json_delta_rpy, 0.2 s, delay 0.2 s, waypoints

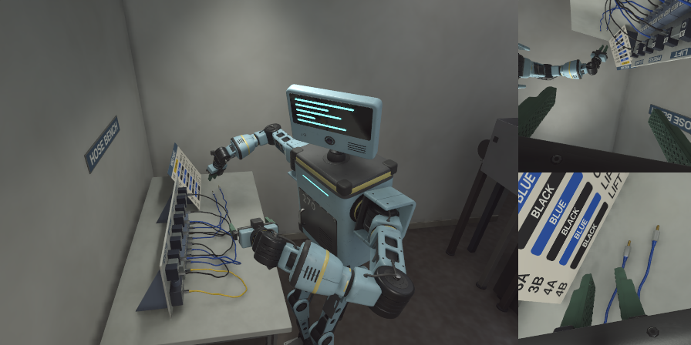R 308 -719 160, 19 -45 -87, -93 -36 -2, 25. L 436 106 451, -14 -93 -33, 99 -15 0, 110. Base. Camera 761 833 1085, -39 -78 -49, -90 44 1

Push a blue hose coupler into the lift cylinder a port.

{"right": {"position": {"x": -55.2, "y": -72.3, "z": -62.0}, "rotation": {"roll": -0.2, "pitch": 0.2, "yaw": -21.5}}, "left": {"position": {"x": 0.7, "y": 0.0, "z": 0.2}, "rotation": {"roll": 0.1, "pitch": 0.0, "yaw": 0.0}}, "base": {"forward": 0.0, "left": 0.1, "turn_left": 0.0}}
